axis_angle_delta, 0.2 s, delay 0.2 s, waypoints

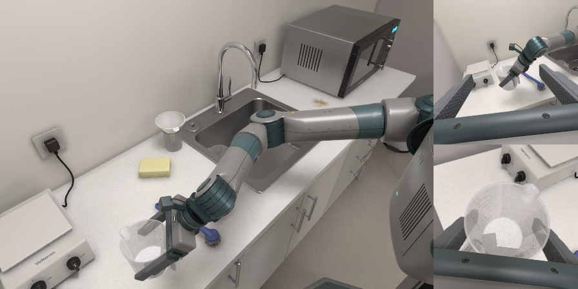R 699 244 1033, 63 32 -71, 46 -89 0, 106. L 402 420 1280, 79 -58 -22, -60 -80 -6, 128. Camera 407 529 1703, 25 -71 -66, -94 -33 0

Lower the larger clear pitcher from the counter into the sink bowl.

right position: -2.1 -9.9 0.2; rotation: 0.00 0.00 -1.00 11.9; gripper: 10.4
left position: 0.0 0.0 0.0
